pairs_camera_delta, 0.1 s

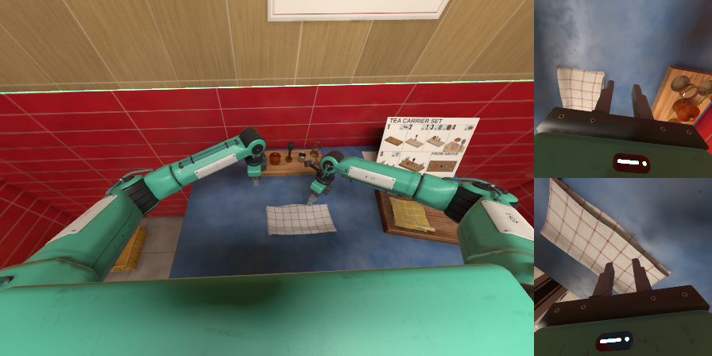R 197 100 780, -20 76 62, 63 -38 68, 30. L -45 7 744, 1 60 80, -4 -80 60, 30. Base. Camera 752, 0 -60 -80

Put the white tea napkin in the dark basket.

R: position x=-9 y=+7 z=-5 rotation rx=+2.3 ry=+6.7 rz=+5.3 | L: position x=+0 y=+0 z=+0 rotation rx=+0.0 ry=+0.0 rz=+0.1 | base forward=+0 left=+0 turn_left=+0.0
